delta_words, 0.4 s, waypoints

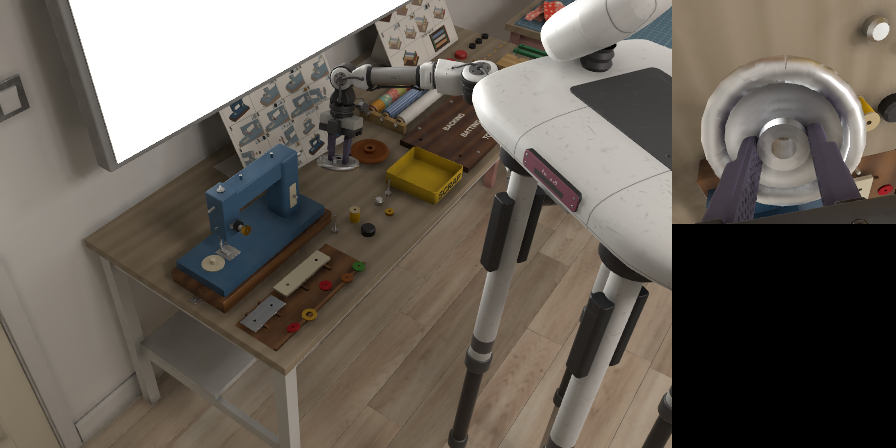R 10 1146 1563, -7 95 -31, 85 -11 -52, 35. Base. Camera 1266, 0 66 75, 100 0 0

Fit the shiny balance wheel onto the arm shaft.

R up 37 near 5 tipnear 16 cw 8 close 35 B499500500
